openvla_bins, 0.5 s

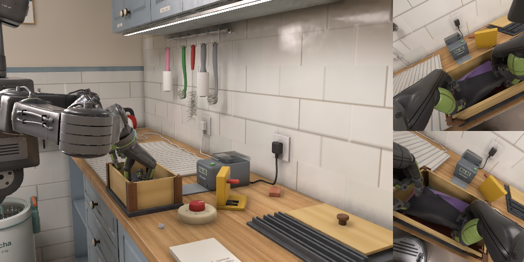R -175 154 1118, -22 94 27, 89 8 45, 10, tips 15 29 124, 15 65 125, 7 44 74, -10 41 66, -21 39 59. L -231 110 1229, 11 99 -7, -90 7 -43, 10, tips 15 -29 124, 15 -64 125, 6 -43 74, -10 -40 66, -21 -39 59. Base. Camera 406, -1 -99 -17

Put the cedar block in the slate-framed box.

129 103 123 127 125 133 27 128 128 128 128 128 128 128 128 128 128 128 128 128 128 128 129 110 124 126 127 134 26 128 128 128 128 128 128 128 128 128 128 128 128 128 128 128 128 128 128
